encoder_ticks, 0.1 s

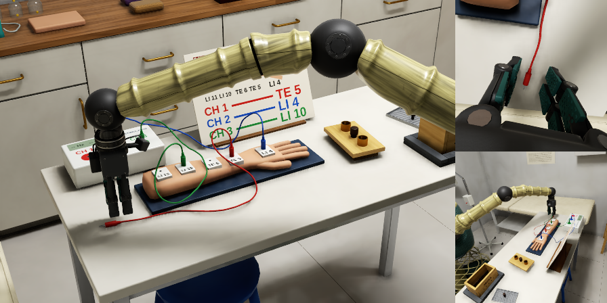R joints 119 14 24 51 -29 -72 -13, 998 -280 62, 0 0 -100, -38 93 0, 41. Torso joints 446. Camera 611 880 885, 10 -86 -51, -99 -10 -3
3397,2209,2316,2630,1720,1224,1900,41,446

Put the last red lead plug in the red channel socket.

3393,2209,2316,2630,1720,1228,1899,34,446
